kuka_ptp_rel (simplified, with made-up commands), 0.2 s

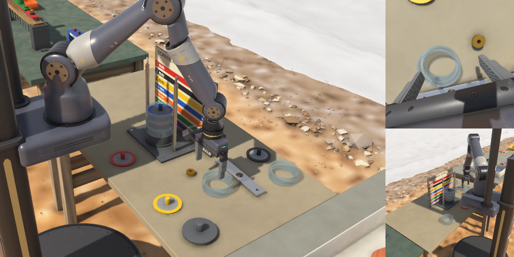R joints 42 60 88 1 32 -43, 400 -305 80, 0 0 -100, -1 100 0, 110. Torso joints 580. Base. Camera -381 -1228 975, 51 67 -53, 81 -58 5

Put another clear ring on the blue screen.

PTP_REL {A1 1.23, A2 2.73, A3 -4.95, A4 -0.01, A5 2.23, A6 -1.21}
